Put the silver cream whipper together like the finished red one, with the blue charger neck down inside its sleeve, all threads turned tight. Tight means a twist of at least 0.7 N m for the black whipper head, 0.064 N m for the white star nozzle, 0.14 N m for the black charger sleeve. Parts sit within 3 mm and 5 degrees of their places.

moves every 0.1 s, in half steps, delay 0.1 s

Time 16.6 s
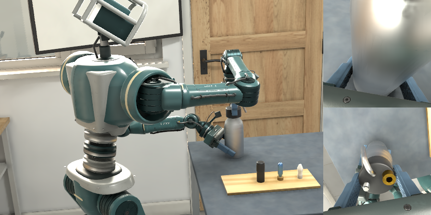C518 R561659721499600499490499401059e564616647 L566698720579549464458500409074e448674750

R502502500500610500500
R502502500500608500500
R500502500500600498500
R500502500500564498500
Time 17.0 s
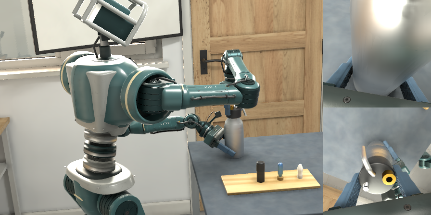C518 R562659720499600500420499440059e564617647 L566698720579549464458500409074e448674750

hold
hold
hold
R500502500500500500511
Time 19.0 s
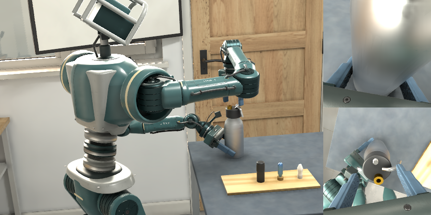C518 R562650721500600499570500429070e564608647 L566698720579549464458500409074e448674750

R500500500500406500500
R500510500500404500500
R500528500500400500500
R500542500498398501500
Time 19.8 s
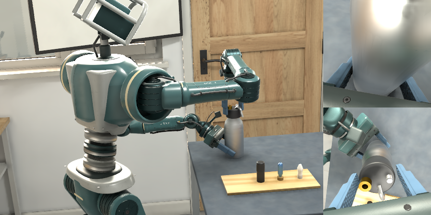C518 R561659721500600499580501560066e564612646 L566698720579549464458500409074e448674750

R500500500500500500490
R500500500500524500490
R500500500500566500490
R500500500500594500500
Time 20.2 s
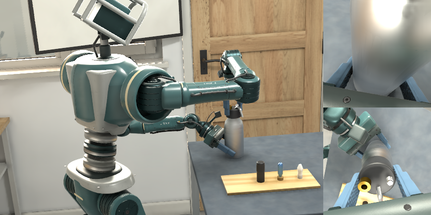C518 R561660720500600499579500562059e564612646 L566698720579549464458500409074e448674750

R500500500502602499500
R500500500500602498500
R502500500500602498500
R502500500500602498500
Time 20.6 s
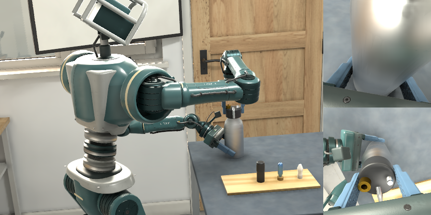C518 R561660720499600499599500489059e564613646 L566698720579549464458500409074e448674750

R502500500500604498500
R500500500500604498500
R500500500500602498500
R500500500500602498500
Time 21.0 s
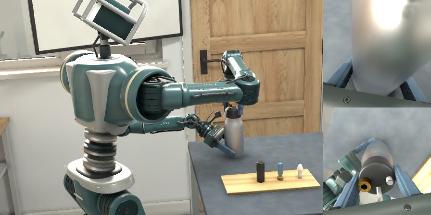C518 R561660721499600499563500423059e564614646 L566698720579549464458500409074e448674750

R502500500500604498500
R500500500500604498500
R500500500499602498500e500496498
R500500500499602498500
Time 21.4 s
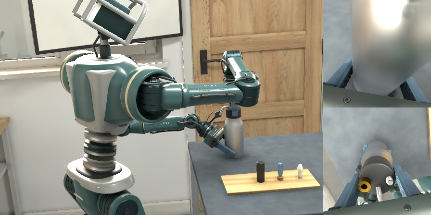C518 R561660720499600500491500400059e564615646 L566698720579549464458500409074e448674750

R500500500500602498500
R500500500500602498500
R500500500500604500500
R502500500500580500500
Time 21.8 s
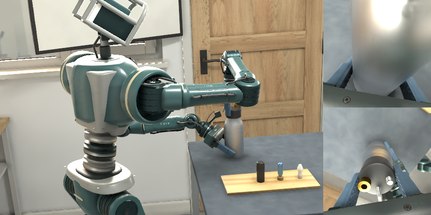C518 R561660720500600500431500427059e564615646 L566698720579549464458500409074e448674750

R500500500500538498500
hold
R500500500500502500500
hold
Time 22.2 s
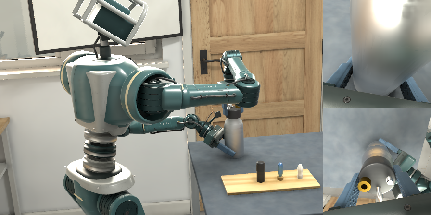C518 R561660720500600500406499465059e564616646 L566698720579549464458500409074e448674750

hold
R500500500500500498511
hold
hold
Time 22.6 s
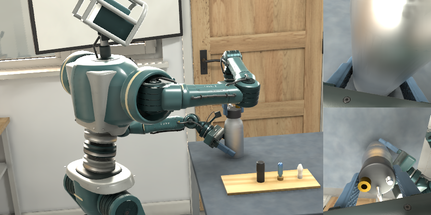C518 R561660720500600500406500466062e564616646 L566698720579549464458500409074e448674750

hold
R500490500500480500500
R500472500500446500500
R500458500498422501500
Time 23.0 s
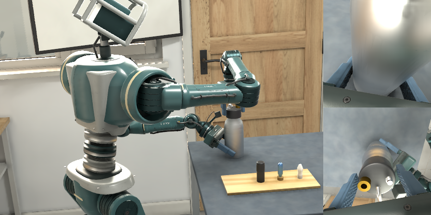C518 R561660720500600500407500464070e564616646 L566698720579549464458500409074e448674750

R500456500498414501500
R500466502500406500500e500462500 Le502500500
R498484500500394500500e501468496
R500496500500386500500
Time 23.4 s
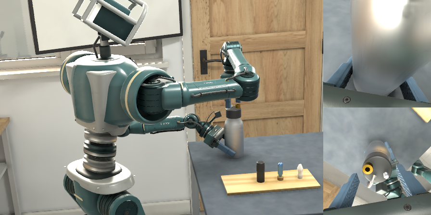C518 R562651721500600499442499419070e564609647 L566698720579549464458500409074e448674750

R500500500500384502500
R500500500500384502500
R500500500500382500500
R500500500500382500500
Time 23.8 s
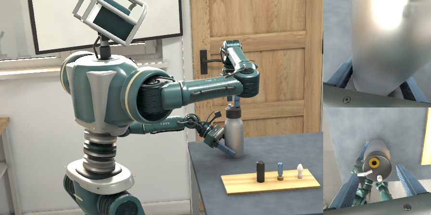C518 R561650721499600500533500406070e564608647 L566698720579549464458500409074e448674750

R500500500500384500500
R500500500500384500500
R500500500500382500500
R500500500498382500500
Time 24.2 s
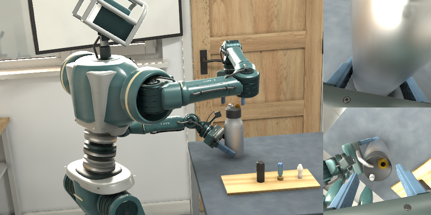C518 R561650721500600500594500465070e564608647 L566698720579549464458500409074e448674750

R500500500498384500500
R500500500500384502500
R500500500500382502500
R500500500500382500500
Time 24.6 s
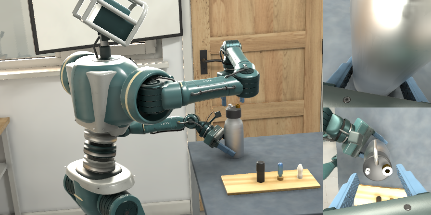C518 R561650721500600499586501550070e564608647 L566698720579549464458500409074e448674750

R500500500500384500500
R500500500500384500500
R500500500498382500500
R500500500498382500500
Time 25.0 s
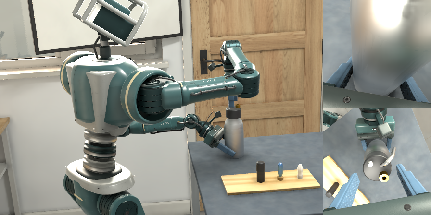C518 R561650721500600500516500599070e564608646 L566698720579549464458500409074e448674750

R502500500500384502500
R502500500500384502500
R500500500500384500500
R498510500498402500500
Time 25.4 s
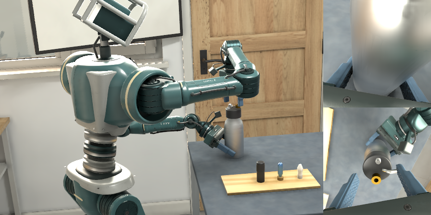C518 R562650721500600500434500575070e564608647 L566698720579549464458500409074e448674750

R500528500498434500500
R500542500500458500500
R500546500500468500500
R500534500500476500460
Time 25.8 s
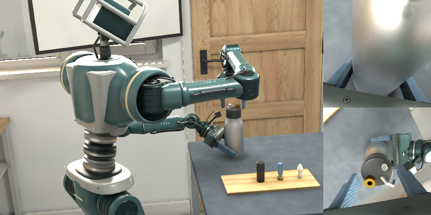C518 R561655721500600500404500529070e564611646 L566698720579549464458500409074e448674750

R500516500500488500460
R500504500500498500460
R500500500500502500490
R500500500500502500490
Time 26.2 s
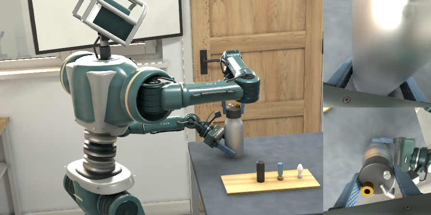C518 R561660721500600500402500519059e564613646 L566698720579549464458500409074e448674750

R500500500500500500490
hold
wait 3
R500502500500546500500
R500502500500592500500
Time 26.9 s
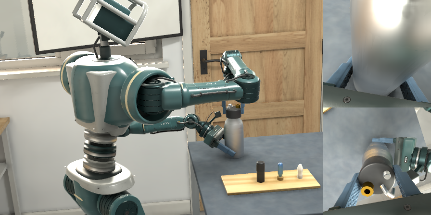C518 R561660721500600500403500523059e564613646 L566698720579549464458500409074e448674750

R500502500500608500500
R500502500500608498500
R500502500500608498500
R502502500500608498500e500494498
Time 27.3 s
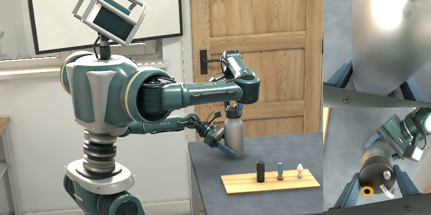C518 R561660721500600499440500580059e564613646 L566698720579549464458500409074e448674750

R502502500502610499500
R502502500500610498500
R500502500500610498500
R500502500500610498500
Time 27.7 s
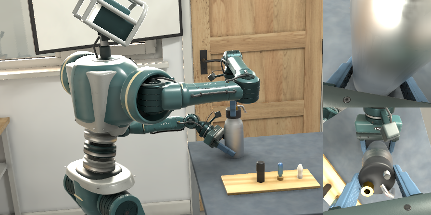C518 R561660721499600499528501596059e564613646 L566698720579549464458500409074e448674750

R502502500500608498500
R502502500500608498500
R500502500501610496500
R500502500499610496500
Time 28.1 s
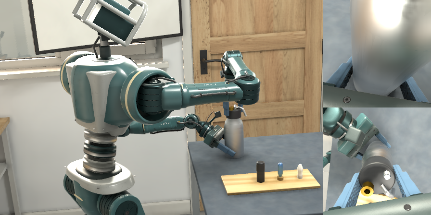C518 R561660720499600500589501545059e564614646 L566698720579549464458500409074e448674750

R502502500499608498500
R502502500499608498500
R502502499499610498500
R502502499499610498500
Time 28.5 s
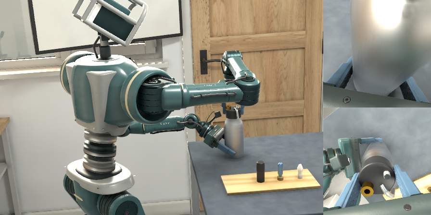C518 R561660721499600500594501466059e564615646 L566698720579549463458500409074e448674750

R502502499499610498500
R500502500499610498500
R500502500499608498500
R500502500499608498500
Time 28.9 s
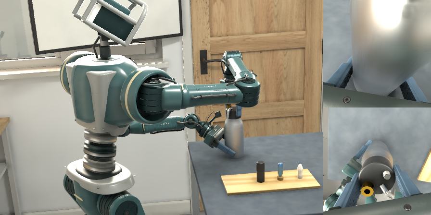C518 R561660721499600501548501412059e564616646 L566698720579549464458500409074e448674750

R500502500498610500500
R500502500498610500500
R500502500498608500500
R500502498498608500500
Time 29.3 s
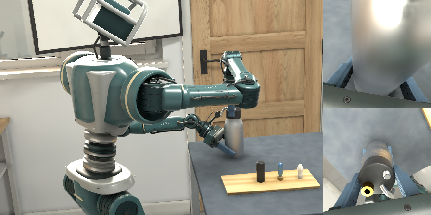C518 R561660721500600500460500409059e564617646 L566698720579549464458500409074e448674750

R500502498498610500500
R500502500498602500500
R500502500498564500500
hold
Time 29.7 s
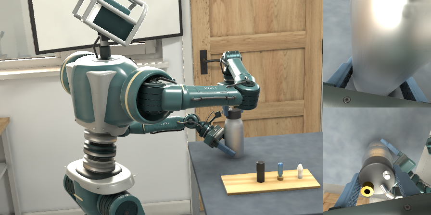C518 R561661721500600500408500461059e564618646 L566698720579549464458500409074e448674750

R500502500500504500500
hold
hold
R500502500498500500511
hold
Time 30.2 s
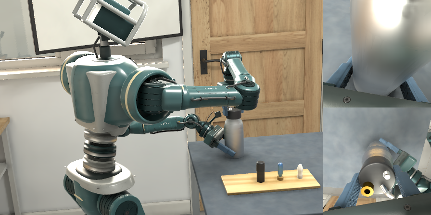C518 R561661721500600500406500465059e564618646 L566698720579549464458500409074e448674750

hold
hold
R500496500500492500500
R500480500500450502500
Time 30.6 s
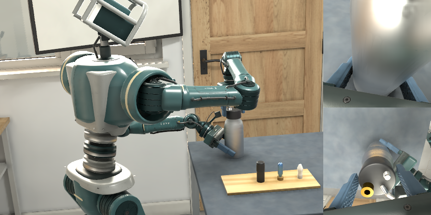C518 R561661720500600499406500465070e564618647 L566698720579549464458500409074e448674750

R500462500500406502500
R500454502500386500500e502458499
R500458500500382500500e502456499
R500474500500386502500
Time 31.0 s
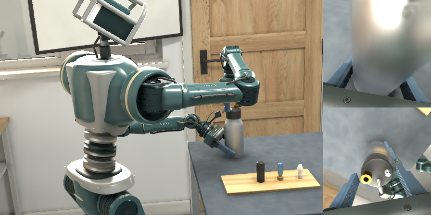C518 R561654721500600500441500419070e564613647 L566698720579549464458500409074e448674750

R500492500500390502500
R500500500500392500500
R500500500500394500500
R500500500500394500500
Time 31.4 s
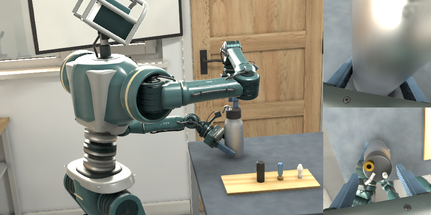C518 R561651721500600500521500402070e564610647 L566698720579549464458500409074e448674750

R500500500500392500500
R500500500500392500500
R500500500500394500500
R500500500498394500500
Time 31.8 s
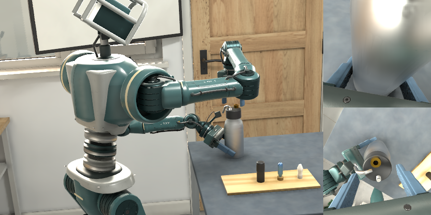C518 R561651721500600500585500447070e564609647 L566698720579549464458500409074e448673750

R500500500498392500500
R500500500500392502500
R500504500500392502500
R500520500500390500500
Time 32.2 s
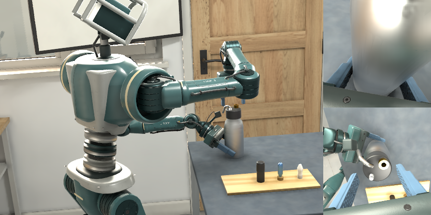C518 R561651721500600499597500525070e564609647 L566698720579549464458500409074e448673750

R500536500500384500500
R502544500500382502500
R502542500500390502460
R500526500500432500460
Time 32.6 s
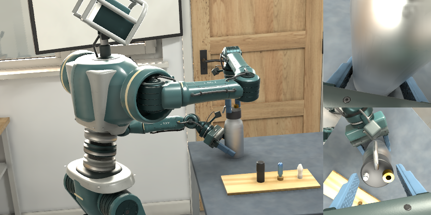C518 R561657721500600500545500589070e564612646 L566698720579549464458500409074e448674750

R500508500500476500460
R500500500500496500460
R500500500500500500490
R500500500500500500490
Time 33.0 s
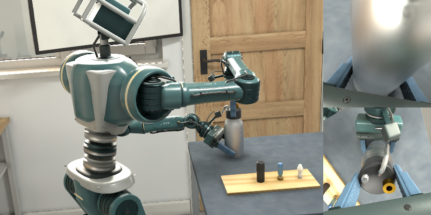C518 R561661721499600499515501599059e564613646 L566698720579549464458500409074e448674750

R500500500500500500490
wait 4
R500500500500544498500
R500500500500588498500
R500500500500604498500
R500500500500606498500
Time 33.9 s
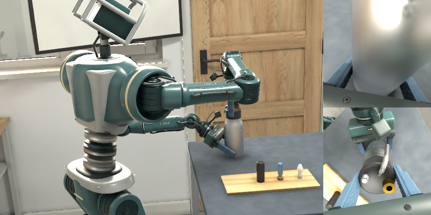C518 R561661720500600499546501589059e564614646 L566698720579549464458500409074e448674750

R502500500500606498500
R502502500500606498500
R500502500500606498500
R500502500500606498500
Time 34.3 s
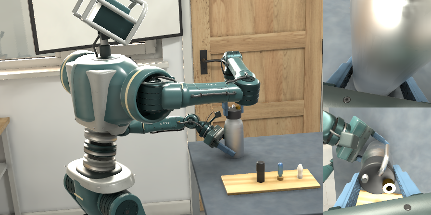C518 R561661720499600499595501530059e564615646 L566698720579549464458500409074e448673750

R502500500500606498500
R502500500500606498500
R502500500501606496500
R500500500499606496500
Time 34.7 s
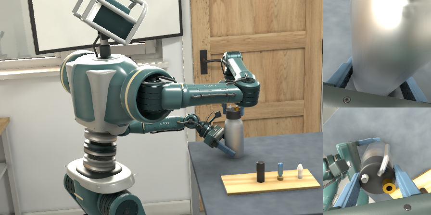C518 R561661720499600500588501453059e564616646 L566698720579549464458500409074e448673750

R502502500499606498500
R502502500499606498500
R500502500499606498500
R500502498499600498500
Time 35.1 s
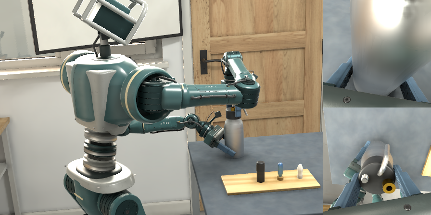C518 R561661721499600500537501407059e564617646 L566698720579549464458500409074e448673750

R500502498499572498500
R502502499499542498500
R500500500498528500500
R500500500498524500500
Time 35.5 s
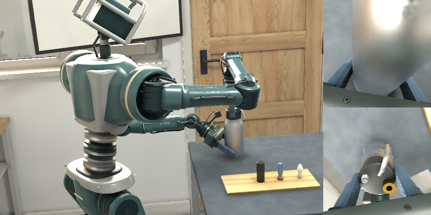C518 R561661721500600500474500404059e564618646 L566698720579549464458500409074e448673750

R500500500498524500500
R500500500498524500500
R500500500498524500500
R500500498498524500500
